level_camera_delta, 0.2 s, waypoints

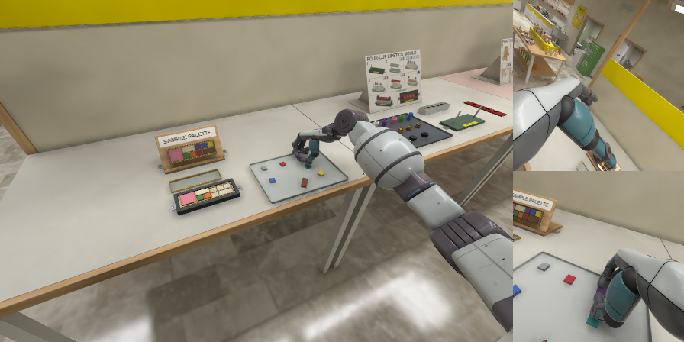R 177 557 732, -31 94 -16, -45 0 89, 5, tips 24 37 133, 27 73 136, 9 53 89. L -281 -16 328, 15 44 89, 99 0 -16, 119, tips 21 14 152, 30 -130 154, 6 -130 154. Head -23 40. Camera 565, 0 65 76, 100 0 0

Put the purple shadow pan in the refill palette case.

R496486497501500500495t501507498i501493497m500500496 L500500500t500500500i500500500m500500500
